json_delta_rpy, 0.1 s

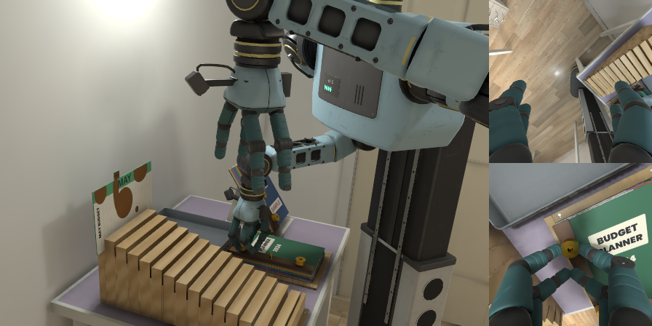R 212 -188 65, 0 0 -100, -93 -37 0, 18, tips 18 -17 131, 19 17 131, -19 7 127, -19 -7 127. L 416 219 443, 0 0 -100, 0 -100 0, 112, tips 19 66 131, 19 -66 131, -19 -66 131, -19 66 131. Base. Camera 681 778 663, -39 -86 -33, -92 40 6

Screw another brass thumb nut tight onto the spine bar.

{"right": {"position": {"x": 0.0, "y": -0.6, "z": -0.1}, "rotation": {"roll": 0.0, "pitch": 0.2, "yaw": -0.5}, "grip": 0.03, "thumb": {"thumb_x": 0.0, "thumb_y": -5.8, "thumb_z": 2.0}, "index": {"index_x": -2.0, "index_y": 10.1, "index_z": 3.8}, "middle": {"middle_x": 0.0, "middle_y": 1.4, "middle_z": 1.0}, "ring": {"ring_x": 0.0, "ring_y": -1.4, "ring_z": 1.0}}}
